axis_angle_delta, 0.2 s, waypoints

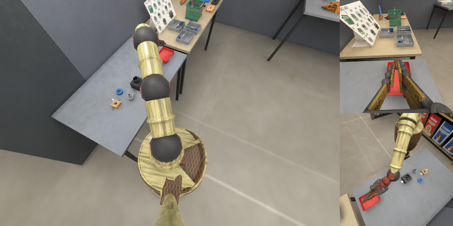R 304 -908 174, -18 -79 -59, -97 23 -1, 9. Camera -10 118 937, 10 -45 -89, -97 -23 0

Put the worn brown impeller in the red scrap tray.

position: -0.3 -1.1 -4.2; rotation: -0.99 -0.07 -0.07 1.3; gripper: 0.0
